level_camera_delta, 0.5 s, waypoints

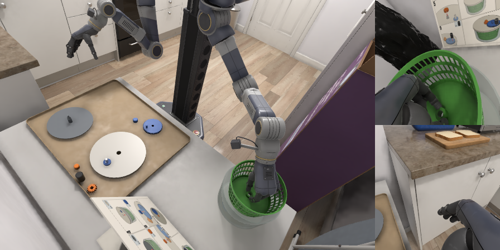R -401 567 845, 5 86 -51, -100 7 2, 96, tips 15 -12 123, 21 106 124, 4 106 125, -13 107 122, -28 104 102. L 302 632 270, 0 100 0, -12 0 99, 7, tips 16 -31 124, 15 -62 125, 6 -45 63, -10 -43 56, -22 -42 51. Base. Camera 726, 11 75 65, 99 -14 0

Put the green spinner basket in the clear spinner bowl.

R500500500 L500546500500500500493t503484495i503515494m500500500r500500500l500500500
